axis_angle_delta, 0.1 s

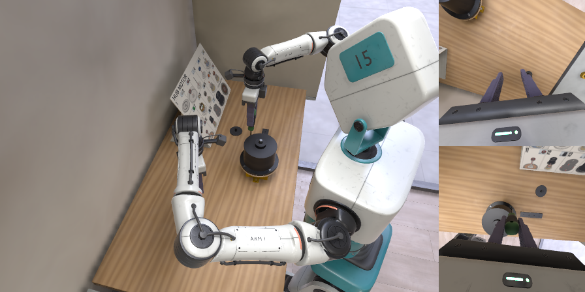R 460 -118 239, 0 0 -100, 29 -96 0, 32. L 460 220 226, 0 0 -100, -77 64 0, 50. Base. Camera 54 625 1052, 40 -52 -75, -82 -57 -4

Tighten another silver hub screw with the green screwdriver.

right position: 0.1 0.0 0.0; rotation: 0.00 0.00 1.00 27.0; gripper: 0.0
left position: 0.0 0.0 0.0
